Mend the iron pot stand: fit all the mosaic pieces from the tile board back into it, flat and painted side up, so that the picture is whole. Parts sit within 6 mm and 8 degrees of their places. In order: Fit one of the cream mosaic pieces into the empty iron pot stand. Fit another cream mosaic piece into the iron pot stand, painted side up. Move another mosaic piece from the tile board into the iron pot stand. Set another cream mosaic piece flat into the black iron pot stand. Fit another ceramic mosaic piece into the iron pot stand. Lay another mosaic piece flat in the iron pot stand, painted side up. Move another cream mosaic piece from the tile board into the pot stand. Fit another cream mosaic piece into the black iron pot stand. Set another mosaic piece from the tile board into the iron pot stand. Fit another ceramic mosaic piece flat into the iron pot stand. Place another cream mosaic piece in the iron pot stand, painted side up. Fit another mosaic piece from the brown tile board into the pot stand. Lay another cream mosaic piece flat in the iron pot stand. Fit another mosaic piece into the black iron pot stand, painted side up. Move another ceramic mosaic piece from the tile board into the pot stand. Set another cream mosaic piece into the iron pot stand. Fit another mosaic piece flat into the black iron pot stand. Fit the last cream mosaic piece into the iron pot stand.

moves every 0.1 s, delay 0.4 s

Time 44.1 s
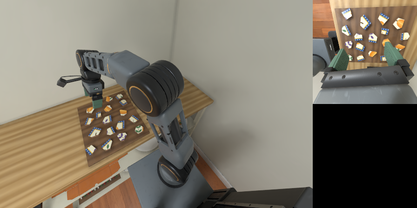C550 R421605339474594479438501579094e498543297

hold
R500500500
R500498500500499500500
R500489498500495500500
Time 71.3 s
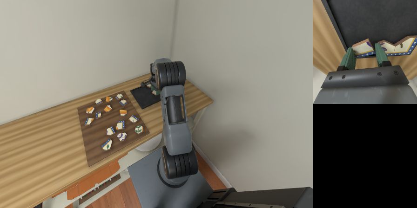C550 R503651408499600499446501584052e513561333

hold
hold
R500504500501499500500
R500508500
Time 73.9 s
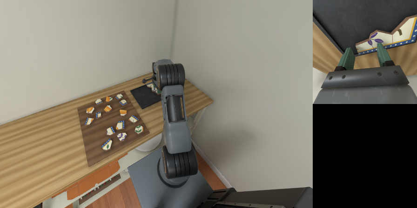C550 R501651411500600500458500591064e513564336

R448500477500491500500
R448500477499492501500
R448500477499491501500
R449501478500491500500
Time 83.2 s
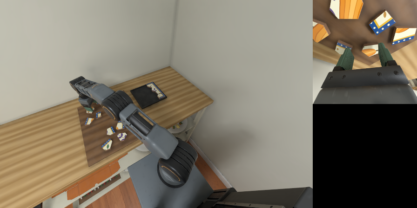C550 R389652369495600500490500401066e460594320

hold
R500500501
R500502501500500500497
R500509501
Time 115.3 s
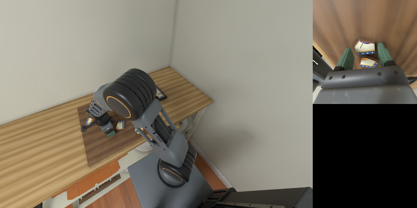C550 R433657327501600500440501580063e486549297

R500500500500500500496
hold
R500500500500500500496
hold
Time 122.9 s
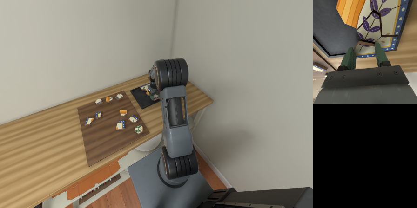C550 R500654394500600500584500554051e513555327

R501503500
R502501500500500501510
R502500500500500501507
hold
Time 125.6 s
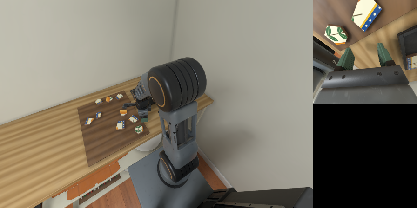C550 R481650345500600500476500597062e511540296

R497502493500494500500
hold
hold
hold
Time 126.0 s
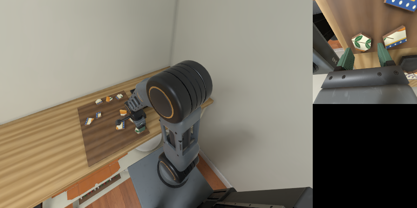C550 R476652331501600500444501583062e512539289

R499508500499501501497
R499516500
R499515500
R500509500
R501505500500500500496
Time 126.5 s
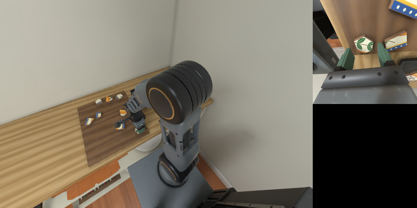C550 R476652330501600500441501581062e512538289

hold
R500501500500500500496
hold
R500500500500500500496
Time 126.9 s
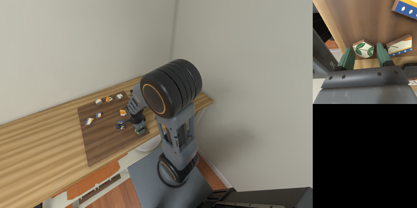C550 R475658330500600499442501581056e508540293

hold
R500498500500500500496
R500493500
R500487501
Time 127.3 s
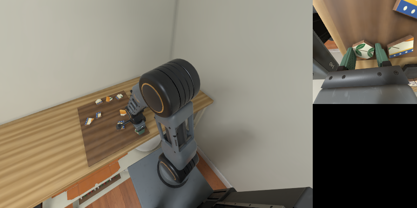C550 R475658330500600499442501581050e508540294

R500483508500501500500
R500482517500502500500
R500485534500504500500
R500491549500506500500
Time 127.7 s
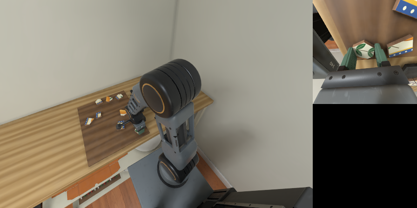C550 R475657330500600499442501581049e509540293

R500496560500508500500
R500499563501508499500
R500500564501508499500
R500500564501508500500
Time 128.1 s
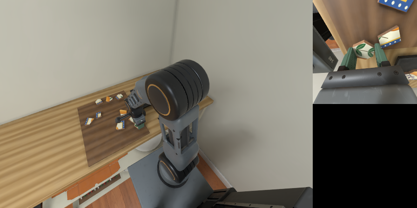C550 R475650341500600499445501584049e510540295

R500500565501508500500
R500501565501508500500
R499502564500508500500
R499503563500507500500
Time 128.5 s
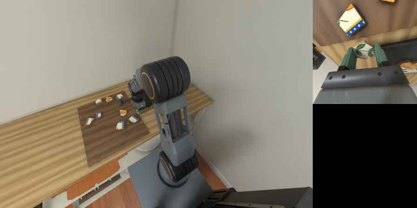C550 R475649367500600499456501590049e505547312

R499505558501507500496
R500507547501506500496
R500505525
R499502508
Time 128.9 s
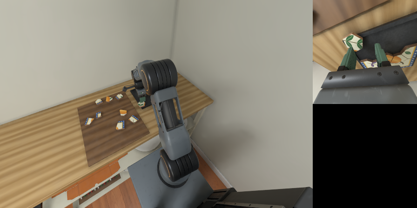C550 R475650394500600498466502594046e502560329

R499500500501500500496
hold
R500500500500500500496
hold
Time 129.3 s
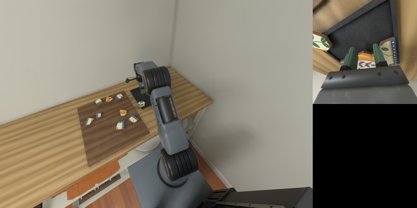C550 R475652409500600498472502596042e501569337

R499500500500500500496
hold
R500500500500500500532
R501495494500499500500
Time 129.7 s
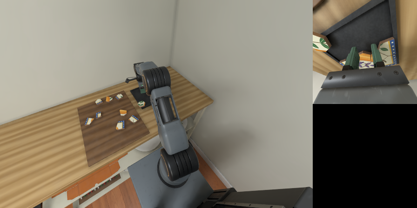C550 R475652410500600499472501596034e501569337

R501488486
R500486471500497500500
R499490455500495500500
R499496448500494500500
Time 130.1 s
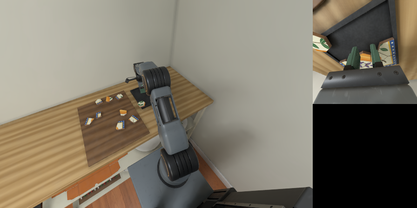C550 R475652409500600499472501596030e501568336

R499500449500494500500
R500502460500495500500
R500502474500497500500
R500502487
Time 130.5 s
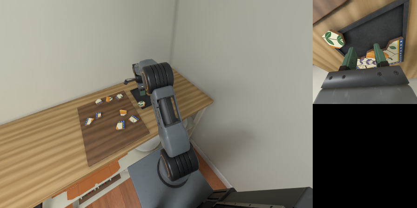C550 R475647395500600500467501594055e503556324

R500501495
hold
hold
R500511501499500500497
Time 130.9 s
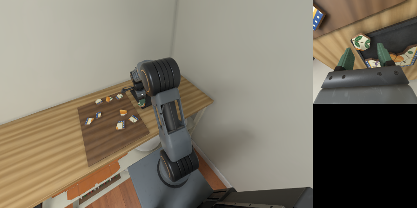C550 R475647381500600500462500592062e504550317

R500522501
R500521501
R500513500
R500506500500499500496
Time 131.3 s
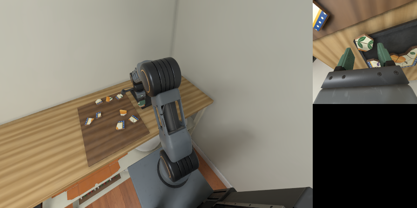C550 R475648380500600500461500592062e504550316

hold
R500500501500500500496
R500500500
R500500500500500500496
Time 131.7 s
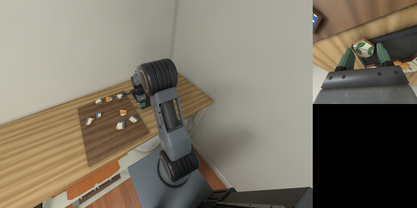C550 R475655380500600499461501592059e502553320

hold
R500499500
R500494500
R500488501500501500496
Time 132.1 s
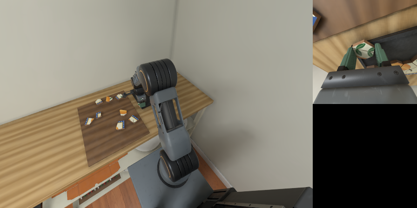C550 R475656380500600499461501592050e502553321

R500486509
R500489520500502500500
R500494539500504500500
R501497555500507500500
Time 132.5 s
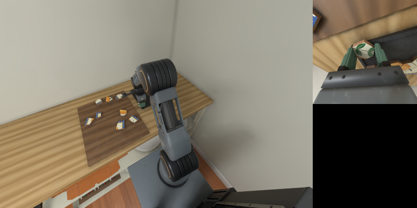C550 R475655380501600499461501592050e502553320

R501503560500507500500
R501507555501506500500
R500507540501505500500
R501506525501503500500
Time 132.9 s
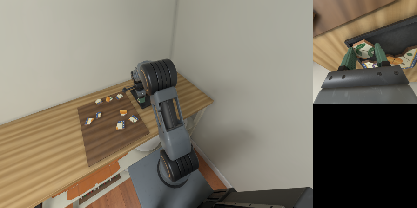C550 R475650389500600499464501593049e502555324

R500503511
hold
hold
hold
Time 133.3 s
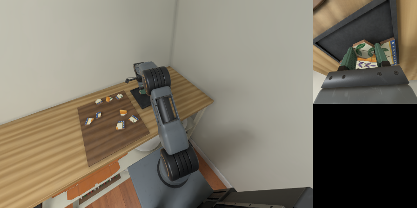C550 R475652412500600498474502596049e501572339

R500504500500501500500
R501507500
R501509500500501500500
R501507501
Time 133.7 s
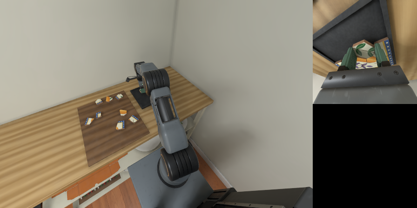C550 R475653414500600499474501596049e501573340

R502504501
R502501501500500500510
R501500500500500500507
hold
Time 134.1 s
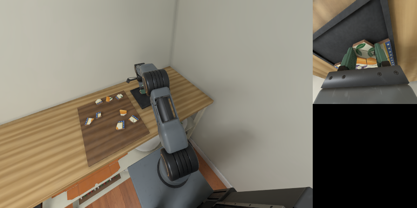C550 R475656414500600499475501597049e500574340

hold
hold
hold
hold
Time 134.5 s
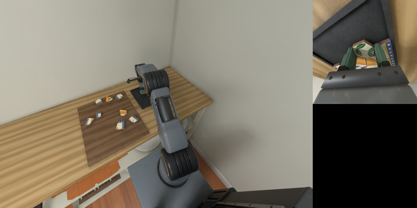C550 R476656414500600499475501597049e501574341

hold
R500494500
R500488499500500500503
R497486494500501500500
R492489487500503500500
R484492475500507500500
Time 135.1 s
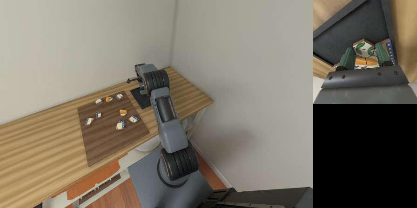C550 R476656414501600499475501597056e501574341

R478495463500509500500
R474497455500511500500
R472499453500511500500
R471500452500512500500
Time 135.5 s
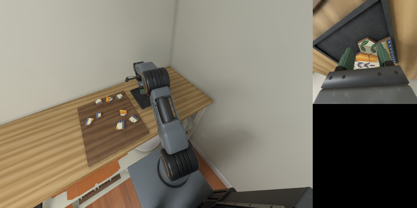C550 R472651408500600499480501598059e500568336

R471500452500512500500
R471500451500512500500
R472501452499511500500
R474503456499510500500
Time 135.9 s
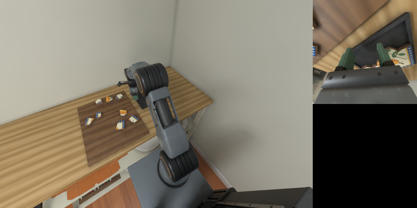C550 R462650392501600500494500600059e497561327

R478504463500509501500
R485505474500507501500
R490504484499504500500
R496502493
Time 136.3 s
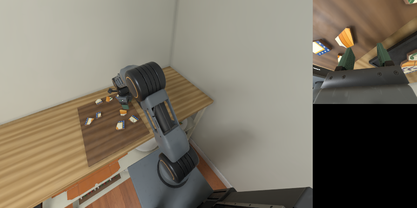C550 R449651369501600500513500599059e492553315

hold
R500500500
hold
hold
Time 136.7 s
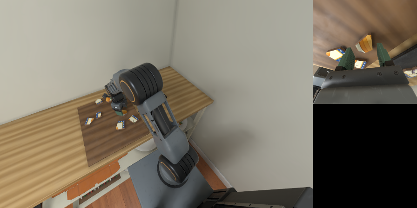C550 R445652361501600499519500598059e490552311

hold
R500508500501500500496
R500515500
R500515500
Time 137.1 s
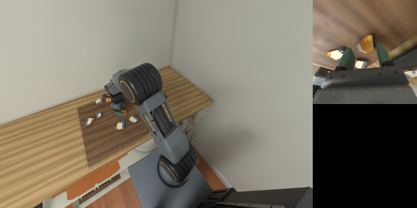C550 R444653361501600499519501598059e490552312

R500509500
R500505500
R500502500500500500496
hold
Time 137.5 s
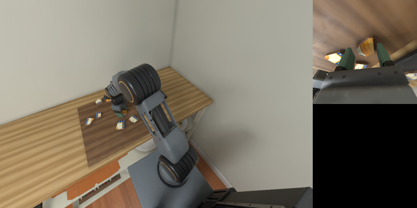C550 R444656361501600500519500598059e489553312

R501500500500500500496
hold
R500500501500500500496
hold
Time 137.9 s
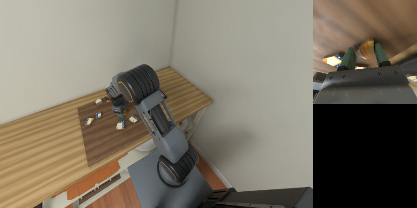C550 R444658361501600500519500598051e488554313

R500499500500500500496
R500493500
R501487500
R505482504500496501500
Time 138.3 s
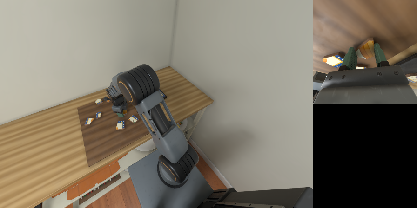C550 R444658361501600500519500598046e488555313

R511482509500490500500
R521485518500481500500
R530491526500473500500
R537496531500468500500
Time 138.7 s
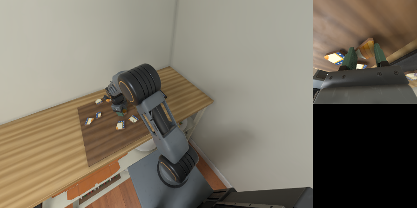C550 R445655361501600500519500598046e489553313

R539498533500466500500
R539499533500465500500
R540500533500464499500
R540501533501464499500
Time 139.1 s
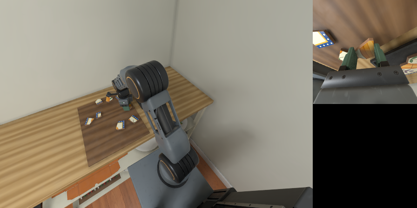C550 R455650370500600500488500599046e495551313

R539503532501465500500
R536505529500468500500
R531507526500472499500
R522507518500480499500
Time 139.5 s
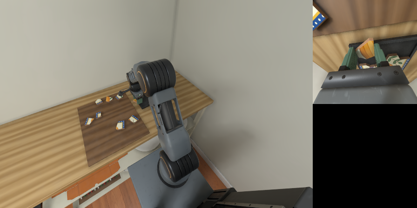C550 R474650385500600500435500576046e502553321

R513505511500487500500
R506503505
hold
hold
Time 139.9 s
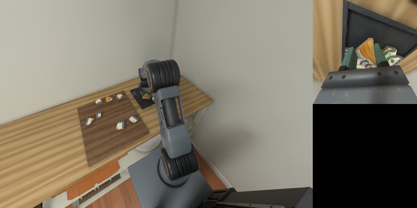C550 R486652395500600499412500547046e506556326

hold
hold
R500504500501499500500
R500508500502499499500
R500509500
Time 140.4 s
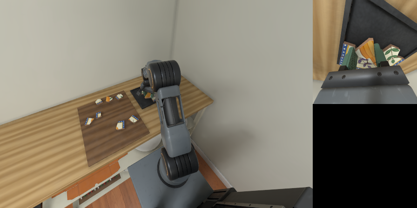C550 R488653397500600499409500540046e508558329

R501506500
R502503500
R502501501500500500510
R501500501500500500507
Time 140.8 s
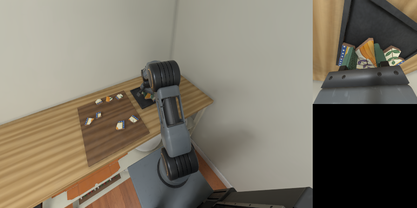C550 R488655397501600501408500540046e507558329

R500500500
hold
hold
hold
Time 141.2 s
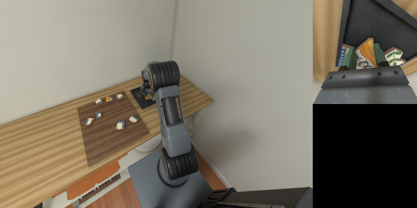C550 R489656398501600501408500540048e507559330

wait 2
R500494500
R499488500
R494485499501498500500
R487487499501495500500
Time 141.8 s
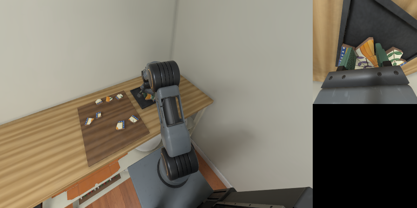C550 R488656398501600501408500540053e507559330

R474490498502490499500
R462494497502486499500
R453497496503483499500
R450499496504482499500
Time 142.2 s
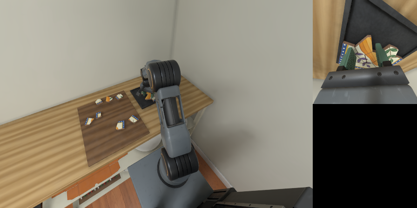C550 R487652397501600502407500538053e507557328

R449499496504481500500
R447500496504481500500
R447500496504482500500
R445500495504482501500
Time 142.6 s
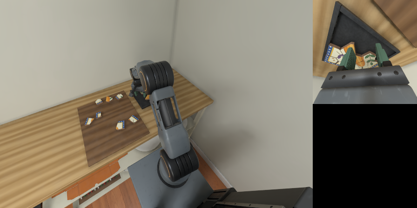C550 R468649396502600507401501514053e499558326

R445500495503482501500
R444500495503482501500
R444500494504482501500
R443500493504481502500
